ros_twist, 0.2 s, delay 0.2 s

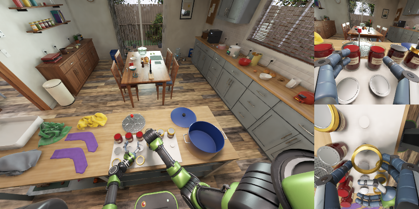R 494 3 1015, -1 0 -100, -99 -11 0, 64, tips 0 -40 145, 12 42 147, -12 40 146. L 515 152 980, 98 -12 -13, -12 -99 0, 77, tips 0 48 145, 12 -46 147, -12 -46 147. Base. Camera 112 -8 1834, 70 -8 -71, -11 -99 0

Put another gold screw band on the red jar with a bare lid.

right_twist: {linear: {x: 0.147, y: -0.006, z: -0.035}, angular: {x: 0.00, y: 0.00, z: 0.00}}
right_gripper: {position: 0.050}
right_thumb: {thumb_x: 0.000, thumb_y: -0.005, thumb_z: 0.001}
right_index: {index_x: 0.000, index_y: 0.000, index_z: 0.000}
right_middle: {middle_x: 0.000, middle_y: 0.005, middle_z: 0.002}
left_twist: {linear: {x: 0.000, y: 0.000, z: 0.000}, angular: {x: 0.00, y: 0.00, z: 0.00}}
left_gripper: {position: 0.077}
left_thumb: {thumb_x: 0.000, thumb_y: 0.000, thumb_z: 0.000}
left_index: {index_x: 0.000, index_y: 0.000, index_z: 0.000}
left_middle: {middle_x: 0.000, middle_y: 0.000, middle_z: 0.000}
cmd_vel: {linear: {x: 0.000, y: 0.000}, angular: {z: 0.00}}
